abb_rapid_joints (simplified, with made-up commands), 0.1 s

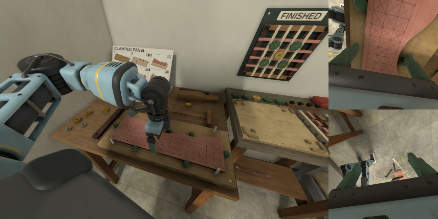R joints 157 83 -104 124 104 -103 42, 379 -399 955, 0 1 -100, 1 -100 -1, 110. L joints 133 46 -100 123 -85 84 -2, 431 181 857, 0 0 -100, 98 21 0, 110. Torso joints 320. Base. Head 29 41. Camera 215 40 1228, 66 36 -66, 48 -88 0
T_ROB_R: MoveAbsJ [156.6,83.1,-104.4,124.3,104.4,-103.2,41.8], v10, fine, tool0;
T_ROB_R: g_MoveTo 110.0;
T_ROB_L: MoveAbsJ [133.3,46.0,-99.7,122.8,-85.0,84.3,-2.2], v10, fine, tool0;
T_ROB_L: g_MoveTo 109.8;
Set_torso [319.6];
Set_base [0.0,0.0,0.0];
Set_head [28.5,41.2];

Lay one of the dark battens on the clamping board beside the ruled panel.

T_ROB_L: MoveAbsJ [134.4,46.1,-98.6,122.6,-83.3,85.6,-2.4], v150, fine, tool0;
Set_base [0.0,0.1,0.0];
